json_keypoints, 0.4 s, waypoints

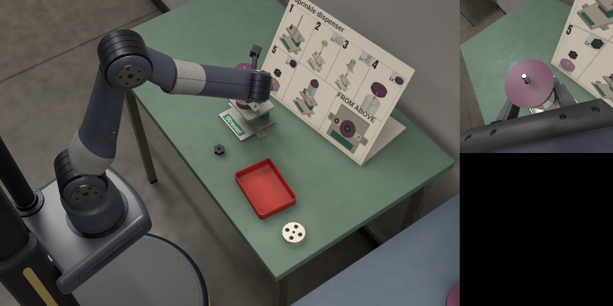R 557 -48 154, 38 60 -71, 84 -54 0, 56. Camera -181 -878 1361, 37 46 -81, 73 -68 -5
{"arm": {"points": [511.6, -119.5, 238.8, 524.8, -27.4, 153.9, 589.0, -68.2, 153.8]}}

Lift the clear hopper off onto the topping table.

{"arm": {"points": [512.8, -120.4, 295.0, 529.9, -30.6, 210.5, 585.8, -65.9, 210.2]}}
